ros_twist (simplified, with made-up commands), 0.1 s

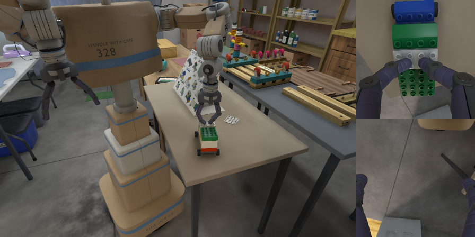R 319 -261 306, 0 0 -100, 0 100 0, 126, tips 0 -74 146, 0 74 147. L 435 201 131, -1 -1 -100, 56 83 -1, 8, tips 0 12 145, 0 -13 146. Base. Camera 953 -291 604, -70 46 -54, 57 82 -3

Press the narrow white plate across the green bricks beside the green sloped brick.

right_twist: {linear: {x: 0.000, y: 0.000, z: 0.000}, angular: {x: 0.00, y: 0.00, z: 0.00}}
right_gripper: {position: 0.126}
right_thumb: {thumb_x: 0.000, thumb_y: 0.000, thumb_z: 0.000}
right_index: {index_x: 0.000, index_y: 0.000, index_z: 0.000}
left_twist: {linear: {x: -0.002, y: 0.026, z: 0.080}, angular: {x: 0.00, y: 0.00, z: 0.00}}
left_gripper: {position: 0.019}
left_thumb: {thumb_x: 0.000, thumb_y: 0.013, thumb_z: 0.004}
left_index: {index_x: 0.000, index_y: -0.017, index_z: 0.000}
cmd_vel: {linear: {x: 0.000, y: 0.000}, angular: {z: 0.00}}
